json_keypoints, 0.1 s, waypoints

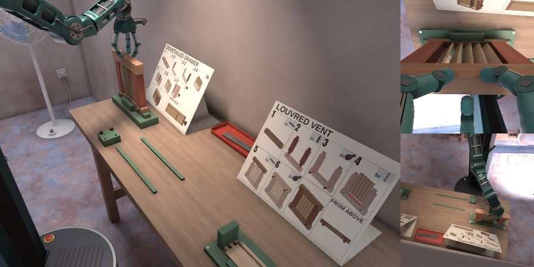R 373 491 293, -2 -1 -100, 1 -100 1, 40, tips 0 -27 153, 24 14 153, -25 15 153. Base. Camera 573 -859 737, 7 83 -55, 100 -9 -1
{"arm": {"points": [375.8, 492.0, 412.7, 372.6, 521.1, 292.5, 373.4, 461.3, 292.9], "thumb": [0.0, -27.4, 152.7], "index": [24.1, 13.9, 153.0], "middle": [-25.4, 14.7, 153.3]}, "base": [0.0, 0.0, 0.000]}

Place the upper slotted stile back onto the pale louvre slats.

{"arm": {"points": [358.2, 459.5, 431.9, 355.9, 474.4, 311.7, 356.0, 441.6, 312.1], "thumb": [0.0, -11.3, 145.2], "index": [4.4, 2.6, 141.4], "middle": [-3.4, 2.2, 141.2]}, "base": [-0.3, 0.0, -0.001]}
